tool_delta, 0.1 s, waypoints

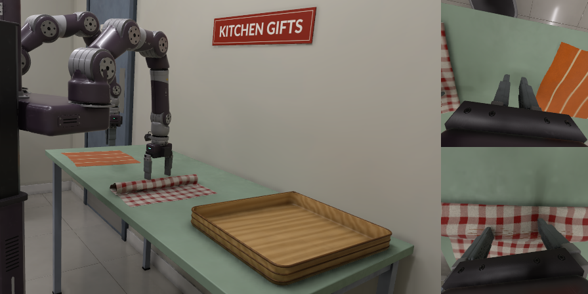R -214 392 1409, 0 100 0, 62 0 79, 94. L -447 311 1561, 1 100 -1, -60 2 80, 22. Base. Camera 444, 2 18 98, 100 -8 0

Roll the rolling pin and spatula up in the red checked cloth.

R454487503500500500500 L500499500501500500500 B500500500
